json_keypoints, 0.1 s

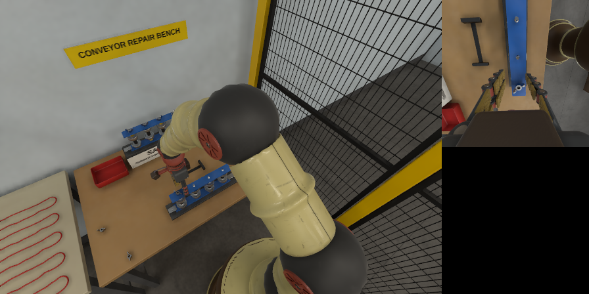R 479 202 153, 0 1 -100, -96 -26 0, 50. Base. Camera 46 168 938, 59 -19 -78, -30 -95 0
{"arm": {"points": [478.7, 200.5, 273.5, 512.6, 211.0, 153.6, 444.7, 192.5, 153.4]}, "base": [0.0, 0.0, 0.000]}

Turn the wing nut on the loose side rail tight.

{"arm": {"points": [478.9, 236.6, 271.1, 512.3, 246.0, 151.0, 444.4, 227.4, 151.3]}, "base": [-0.1, 0.0, 0.000]}
